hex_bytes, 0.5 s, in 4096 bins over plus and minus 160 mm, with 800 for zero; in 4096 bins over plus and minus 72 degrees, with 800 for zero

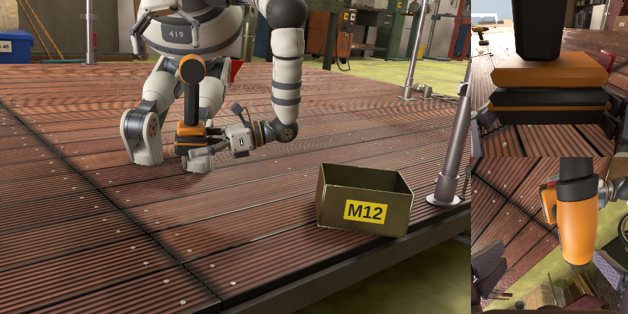R -144 110 1055, 20 93 -32, 97 -24 -9, 120. L -80 329 1052, -96 25 -9, -9 3 100, 111. Camera 502, 3 31 95, 100 -9 0

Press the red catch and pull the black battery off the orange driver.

6ED4B69BB73E995B7500E800800800800800800270
